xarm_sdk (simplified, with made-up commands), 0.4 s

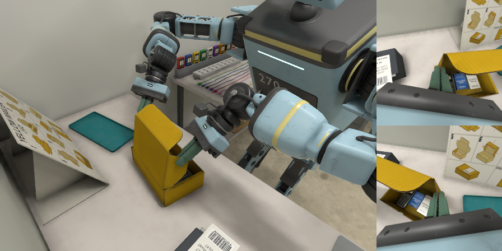R 562 -163 959, 62 39 -68, 60 -79 10, 2. L 550 62 962, 71 -16 -69, -28 -96 -7, 2. Base. Camera 765 407 1380, -45 -66 -60, -84 55 3
right.set_servo_cartesian([562.2, -162.9, 958.8, 171.6, -46.6, 43.3])
right.set_gripper_position(13)
left.set_servo_cartesian([549.6, 61.8, 962.1, -174.4, -46.4, -20.3])
left.set_gripper_position(14)
base.move(0.0, 0.0, 0.0)

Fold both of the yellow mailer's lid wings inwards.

right.set_servo_cartesian([553.1, -142.9, 954.2, 179.0, -49.9, 5.8])
right.set_gripper_position(0)
left.set_servo_cartesian([544.8, 47.9, 954.5, -178.5, -50.4, 3.0])
left.set_gripper_position(25)
base.move(-0.3, 0.0, 0.0)
